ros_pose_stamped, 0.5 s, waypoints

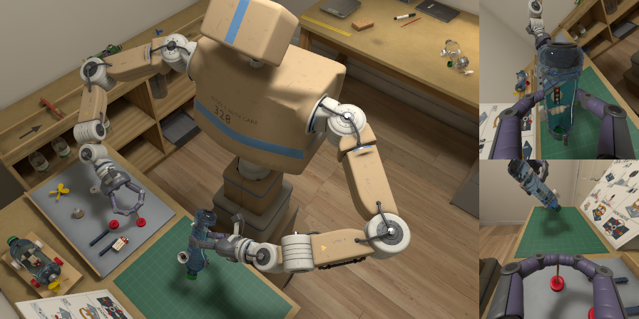R 430 -167 95, 23 90 -36, 97 -25 0, 0, tips 0 -7 129, 0 5 130. L 408 76 161, 5 -89 -46, -75 27 -61, 45, tips 0 33 145, 0 -29 146. Base. Camera 710 410 1087, -50 -34 -79, -56 83 0
right_pose: {position: {x: 0.4302, y: -0.1668, z: 0.0948}, orientation: {x: -0.651, y: -0.506, z: -0.447, w: 0.348}}
right_gripper: {position: 0.0000}
right_thumb: {thumb_x: 0.0000, thumb_y: -0.0067, thumb_z: 0.1293}
right_index: {index_x: 0.0000, index_y: 0.0046, index_z: 0.1298}
left_pose: {position: {x: 0.4075, y: 0.0761, z: 0.1615}, orientation: {x: 0.364, y: -0.774, z: 0.482, w: 0.192}}
left_gripper: {position: 0.0446}
left_thumb: {thumb_x: 0.0000, thumb_y: 0.0325, thumb_z: 0.1453}
left_index: {index_x: 0.0000, index_y: -0.0286, index_z: 0.1460}
base: {forward: 0.0000, left: 0.0000, turn_left: 0.000}

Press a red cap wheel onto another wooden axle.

right_pose: {position: {x: 0.4298, y: -0.1670, z: 0.0957}, orientation: {x: -0.651, y: -0.505, z: -0.446, w: 0.349}}
right_thumb: {thumb_x: 0.0000, thumb_y: -0.0088, thumb_z: 0.1295}
right_index: {index_x: 0.0000, index_y: 0.0065, index_z: 0.1300}
left_pose: {position: {x: 0.4073, y: 0.0760, z: 0.1621}, orientation: {x: 0.364, y: -0.774, z: 0.482, w: 0.191}}
left_gripper: {position: 0.0300}
left_thumb: {thumb_x: 0.0000, thumb_y: 0.0173, thumb_z: 0.1413}
left_index: {index_x: 0.0000, index_y: -0.0054, index_z: 0.1389}
base: {forward: 0.0001, left: 0.0001, turn_left: 0.000}
